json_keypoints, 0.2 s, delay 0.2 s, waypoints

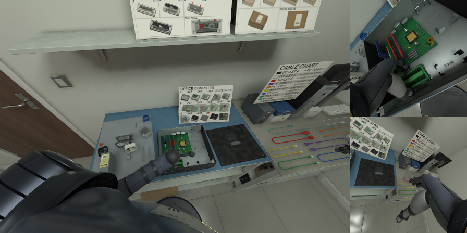R 409 -410 435, 0 0 -100, 100 0 0, 96, tips 15 -12 123, 21 106 124, 4 106 125, -13 107 122, -28 104 102. L 352 124 34, -27 -16 -95, -82 -48 32, 44, tips 15 -17 124, 24 -76 125, 6 -76 125, -10 -43 56, -22 -41 51. Base. Camera 122 28 789, 60 24 -76, 37 -93 0
{"right": {"points": [409.0, -410.3, 555.1, 351.0, -410.3, 435.1, 467.0, -410.3, 435.1], "thumb": [15.0, -12.0, 123.1], "index": [21.1, 105.6, 124.2], "middle": [4.0, 106.3, 125.3], "ring": [-12.5, 106.7, 121.6], "little": [-28.2, 104.4, 102.2]}, "left": {"points": [385.4, 143.5, 148.1, 326.3, 109.0, 44.4, 378.6, 139.8, 24.1], "thumb": [14.8, -17.4, 124.1], "index": [24.1, -76.2, 125.5], "middle": [6.2, -76.4, 125.3], "ring": [-9.8, -42.8, 55.8], "little": [-21.8, -41.5, 51.0]}, "base": [0.0, 0.0, 0.000]}

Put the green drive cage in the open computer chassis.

{"right": {"points": [410.1, -410.1, 555.9, 352.1, -410.1, 436.0, 468.1, -410.1, 435.9]}, "left": {"points": [387.5, 144.2, 148.0, 325.4, 108.1, 45.6, 383.3, 142.1, 22.9], "thumb": [14.6, -13.2, 124.1], "index": [23.9, -80.6, 125.5], "middle": [6.3, -80.6, 125.2], "ring": [-10.0, -42.4, 55.8], "little": [-21.5, -41.5, 51.0]}, "base": [0.2, 0.0, 0.001]}
